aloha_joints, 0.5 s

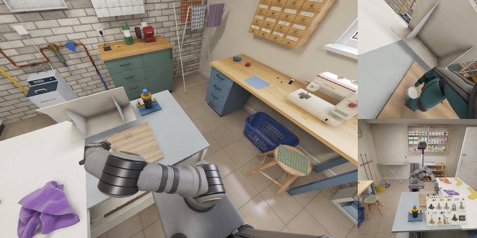R joints -72 50 -31 88 -16 27 73, 469 350 32, 0 0 -100, 100 -8 0, 21, tips 13 16 105, 13 63 105, 5 37 62. Torso joints 577. Base. Head -26 50. Camera 9 126 695, 58 -28 -77, -44 -90 0
[-1.252, 0.874, -0.550, 1.535, -0.288, 0.471, 1.265, 0.25, 0.013, 0.016, 0.105, 0.013, 0.063, 0.105, 0.005, 0.037, 0.062, 0.577, 0.000, 0.000, 0.000, -0.454, 0.872]

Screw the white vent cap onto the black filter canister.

[-1.251, 0.895, -0.550, 1.534, -0.286, 0.454, 1.275, 0.11, 0.013, 0.027, 0.103, 0.014, 0.052, 0.104, 0.005, 0.036, 0.061, 0.577, 0.000, 0.000, 0.000, -0.452, 0.872]
